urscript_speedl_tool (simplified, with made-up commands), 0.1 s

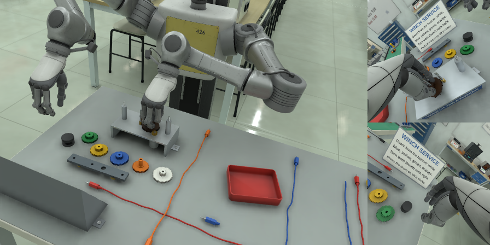R -314 536 716, 0 100 0, -36 0 -93, 30, tips 15 28 134, 25 73 135, 7 74 135, -11 44 71. L -38 572 734, 0 100 0, 36 0 93, 11, tips 16 -35 135, 26 -63 136, 7 -61 136, -11 -44 71. Camera 648, 7 61 79, 99 -11 0

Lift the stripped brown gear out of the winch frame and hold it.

right: speedl(in_tool([0.000, 0.000, 0.000, 0.00, 0.00, 0.00]), a=5)
right: rq_move(181)
right: set_thumb([0.000, 0.000, 0.000])
right: set_index([0.000, 0.000, 0.000])
right: set_middle([0.000, 0.000, 0.000])
right: set_ring([0.000, 0.000, 0.000])
left: speedl(in_tool([0.000, 0.000, 0.000, 0.00, 0.00, 0.00]), a=5)
left: rq_move(255)
left: set_thumb([0.000, 0.000, 0.000])
left: set_index([0.000, 0.000, 0.000])
left: set_middle([0.000, 0.009, -0.004])
left: set_ring([0.000, 0.000, -0.010])
